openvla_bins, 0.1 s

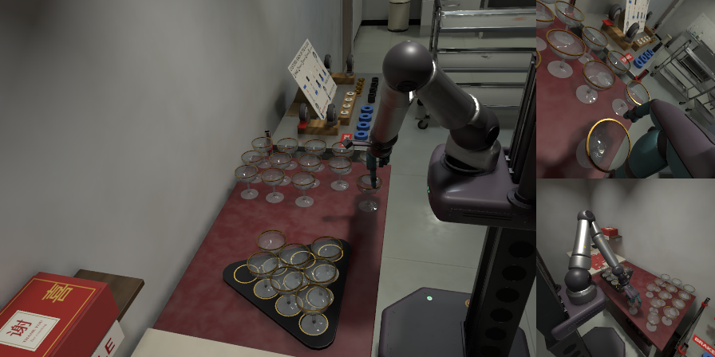R 341 -13 1450, 9 83 55, 11 -56 82, 94, tips 15 -8 124, 23 99 126, 6 102 125, -10 40 66, -21 39 60. Base. Camera 960, -9 -83 -56

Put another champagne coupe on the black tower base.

129 133 131 128 128 128 249 128 128 128 128 128 128 128 128 128 128 128 128 128 128 128 128 128 128
